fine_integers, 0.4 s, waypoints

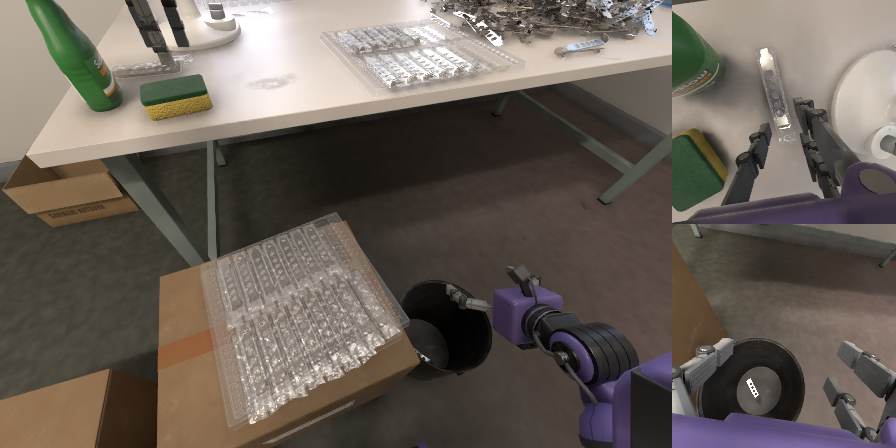R 449 -407 419, 72 -12 -68, -17 -99 -1, 128. L 915 117 800, 26 6 -96, 97 -5 26, 39. Camera 285 -22 982, 59 -18 -78, -29 -96 0
44923,-40672,41907,28166,-2440,12212,12800,91471,11653,80018,21590,20624,3501,3931

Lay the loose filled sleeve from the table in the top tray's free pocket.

44962,-40662,41871,28313,-2319,12255,12800,91795,12425,78496,21811,20778,3469,3632
